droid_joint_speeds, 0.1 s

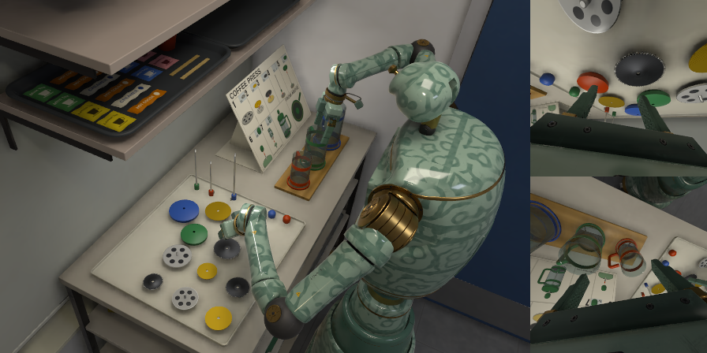R joints 115 71 -114 129 115 -84 48, 385 -276 218, 14 16 -98, -54 84 5, 110. L joints 33 42 -48 113 62 -77 35, 474 154 68, 45 -34 -83, 63 78 2, 72. Torso joints 393. Base. Camera 5 1010 1165, 30 -68 -66, -89 -46 6

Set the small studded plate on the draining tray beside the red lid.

[0.12, -0.55, -0.15, 0.30, -0.35, 0.56, 0.14, 0.00, -0.29, 0.51, 0.00, 0.67, 0.15, 0.01, -0.03, 0.35, -0.010, 0.000, 0.000, 0.00]
